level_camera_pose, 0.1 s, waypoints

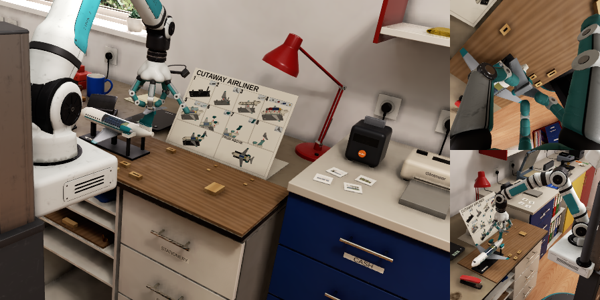R -175 467 1390, -3 100 -5, -54 -6 -84, 37, tips 0 -29 135, 112 -37 129, 15 21 133, -15 21 132, -113 -37 129. Base. Camera 661, 5 39 92, 99 -13 0
R456617598497600495446494416037t500500500i500500500m500500500r500500500l500500500 B500500500

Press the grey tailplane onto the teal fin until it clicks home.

R459611594500600504443503418036t500502499m499499499r499500500
